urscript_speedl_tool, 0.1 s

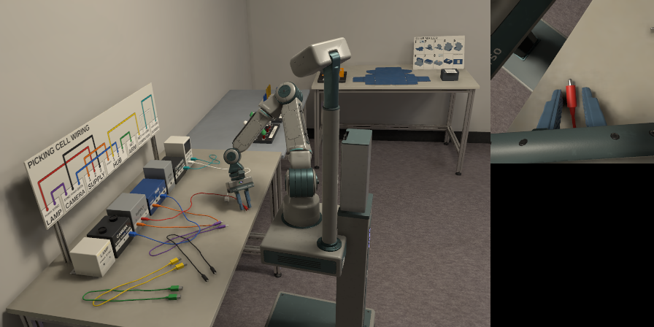R -74 965 1561, 18 89 -41, -92 1 -39, 26. Base. Camera 980, -3 44 90, 100 8 0

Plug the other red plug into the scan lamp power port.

speedl(in_tool([0.004, -0.001, 0.006, 0.00, 0.00, 0.00]), a=5)
rq_move(255)
set_base([0.000, 0.000, 0.00])
